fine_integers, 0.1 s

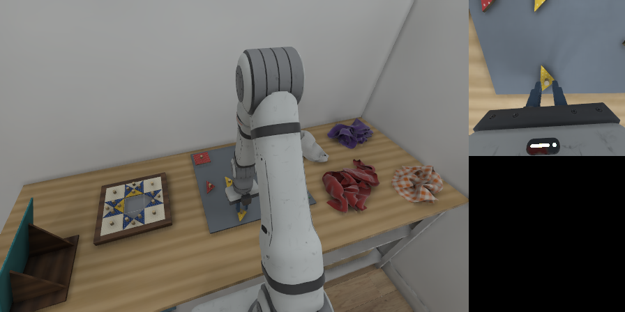R 460 -42 851, 0 0 -100, 8 -100 0, 22. Base. Camera 3 126 1577, 70 -21 -68, -29 -96 0
46042,-4225,85096,31368,1325,34,2158,0,0,0

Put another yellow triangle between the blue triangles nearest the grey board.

46073,-4191,85057,31340,1325,35,2158,3,0,0
